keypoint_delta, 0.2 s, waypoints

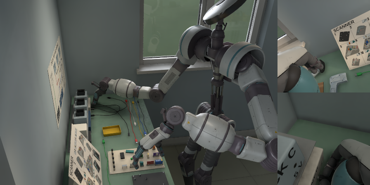R -381 1171 1885, -36 84 -40, -18 36 92, 0, tips 25 44 133, 27 71 135, 9 56 78. L 55 859 911, 0 100 0, 89 0 46, 119, tips 21 14 152, 30 -130 154, 6 -130 154. Base. Camera 1911, 0 49 87, 100 -1 0

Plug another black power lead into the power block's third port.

R498500498500498497499502505t504517491i504483490m500500500 L500501500t500500500 B500500501
